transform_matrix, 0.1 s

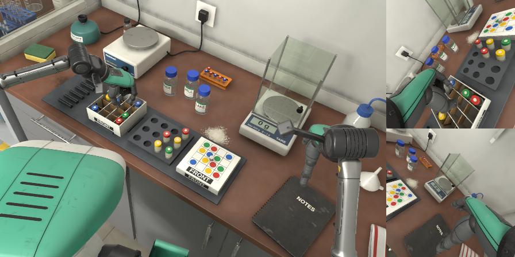R 434 -432 1138, 0 -1 -100, 100 0 0, 96, tips 15 -12 123, 21 106 124, 4 106 125, -13 107 122, -28 104 102. L 585 101 984, 3 3 -100, -74 68 0, 13, tips 15 -27 124, 15 -67 126, 6 -43 72, -10 -40 63, -21 -39 57. Base. Camera -67 -270 1724, 64 14 -76, 30 -95 8
right matrix: 0.000 1.000 0.003 0.434 1.000 0.000 -0.009 -0.432 -0.009 0.003 -1.000 1.138; gripper: 0.096; thumb: 0.015 -0.012 0.123; index: 0.021 0.106 0.124; middle: 0.004 0.106 0.125; ring: -0.013 0.107 0.122; little: -0.028 0.104 0.102
left matrix: -0.675 -0.738 0.026 0.585 -0.737 0.675 0.032 0.101 -0.042 0.002 -0.999 0.984; gripper: 0.013; thumb: 0.015 -0.027 0.124; index: 0.015 -0.067 0.126; middle: 0.006 -0.043 0.072; ring: -0.010 -0.040 0.063; little: -0.021 -0.039 0.057
base: 0.000 0.000 0.000

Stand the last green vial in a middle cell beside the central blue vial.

right matrix: 0.000 1.000 0.003 0.434 1.000 0.000 -0.008 -0.433 -0.008 0.003 -1.000 1.138
left matrix: -0.662 -0.749 0.020 0.560 -0.749 0.662 0.026 0.055 -0.033 0.003 -0.999 0.985; gripper: 0.014; thumb: 0.015 -0.027 0.125; index: 0.015 -0.066 0.126; middle: 0.006 -0.043 0.074; ring: -0.010 -0.040 0.065; little: -0.021 -0.039 0.059
